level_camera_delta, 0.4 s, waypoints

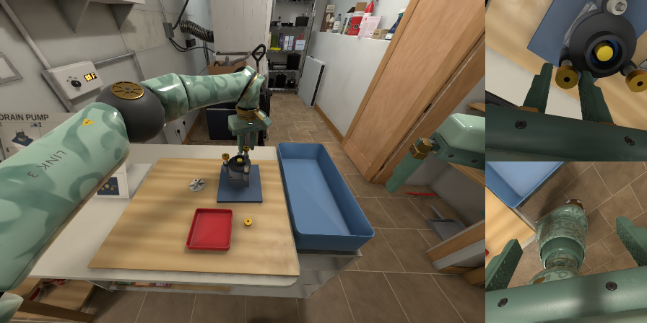R 310 209 155, 0 100 0, 88 0 -47, 110. L 13 337 468, -1 100 2, -93 0 -38, 31. Camera 493, 0 65 76, 100 0 0

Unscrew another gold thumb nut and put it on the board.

L500501500500519500487
